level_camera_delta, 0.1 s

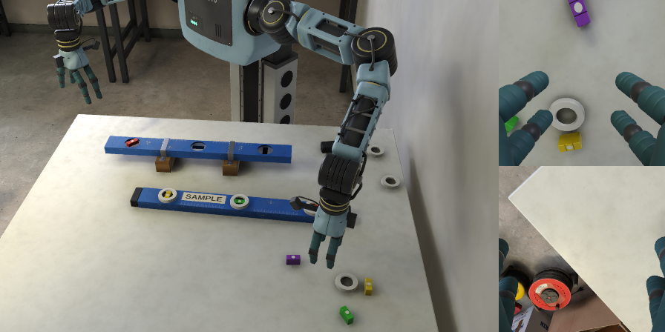R -495 771 1296, 0 100 0, 75 0 -66, 112, tips 19 -66 131, 19 66 131, -19 66 131, -19 -66 131. L 168 857 754, -2 100 1, 37 0 93, 52, tips 19 34 131, 19 -34 131, -19 -34 131, -19 34 131. Base. Camera 929, 0 63 77, 100 0 0

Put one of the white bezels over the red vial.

R500500500 L541510465499488498500t500500500i500500500m500500500r500500500
